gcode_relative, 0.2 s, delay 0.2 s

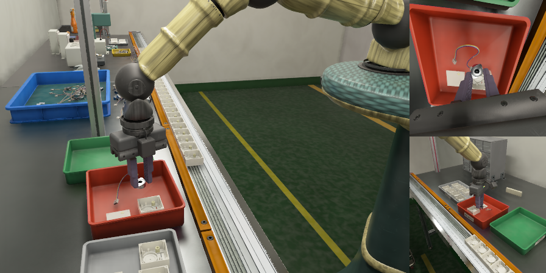R 477 478 67, 0 1 -100, -37 -93 -1, 23. Camera 35 962 476, 45 -78 -42, -86 -51 2

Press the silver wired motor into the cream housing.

G91 G1 X-11.9 Y5.3 Z-5.6 A-0.1 B-0.1 C13.4 S19.6
